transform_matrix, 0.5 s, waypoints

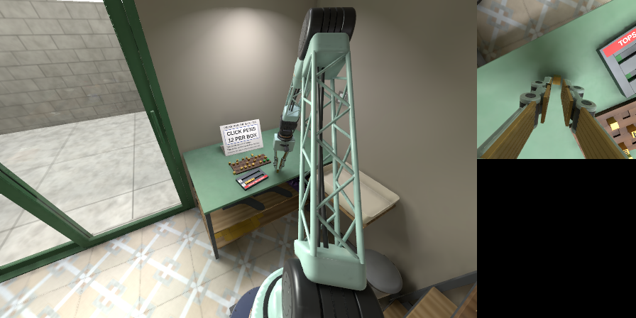R 661 -455 49, 0 0 -100, 56 83 0, 19. Base. Camera 56 171 804, 68 -35 -64, -46 -89 0
matrix: -0.825 0.564 -0.003 0.661 0.564 0.825 0.004 -0.455 0.005 0.001 -1.000 0.049; gripper: 0.019
base: 0.000 0.000 0.000

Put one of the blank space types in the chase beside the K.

matrix: -0.826 0.563 -0.001 0.661 0.563 0.826 0.004 -0.455 0.003 0.003 -1.000 0.038; gripper: 0.000
base: -0.001 0.000 0.000
